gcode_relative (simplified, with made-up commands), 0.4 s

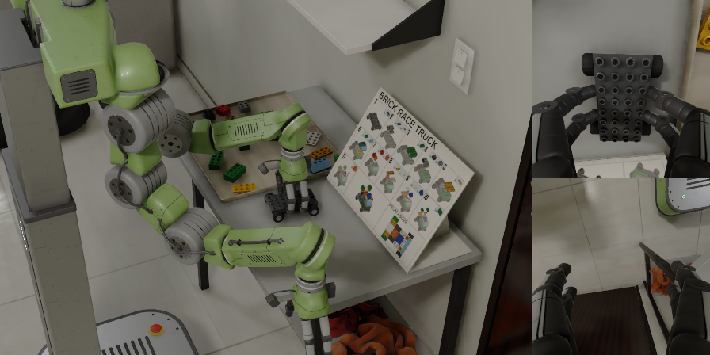R 311 -530 101, 0 0 -100, 14 99 0, 126, tips 18 -74 147, 18 74 147, -18 74 147, -18 -74 147. L 511 -30 29, 0 0 -100, 14 99 0, 58, tips 18 37 142, 18 -37 143, -18 -37 143, -18 37 142. Base. Camera -258 -1593 1439, 32 73 -61, 91 -41 0

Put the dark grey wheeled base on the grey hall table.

T2 G91 G1 X0.3 Y0.3 Z-0.6 A0.0 B0.0 C0.0 S60.6
T2 M100 (thumb) 0.0 16.3 7.0
T2 M100 (index) 0.0 -24.8 9.2
T2 M100 (middle) 0.0 -25.0 9.2
T2 M100 (ring) 0.0 24.7 9.2
